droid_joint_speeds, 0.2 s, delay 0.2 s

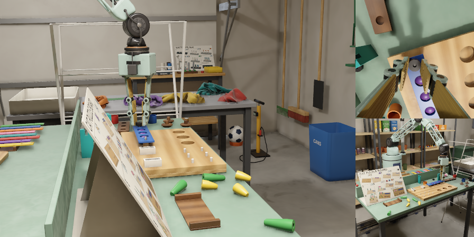R joints -7 55 82 0 42 122, 931 117 81, 0 0 -100, 90 -43 0, 29. Torso joints 228. Base. Camera 782 -1412 396, 18 96 -20, 98 -19 -2

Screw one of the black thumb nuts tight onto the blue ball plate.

[0.00, 0.00, 0.00, 0.00, 0.00, 1.53, 1.00, 0.000, 0.000, 0.000, 0.00]
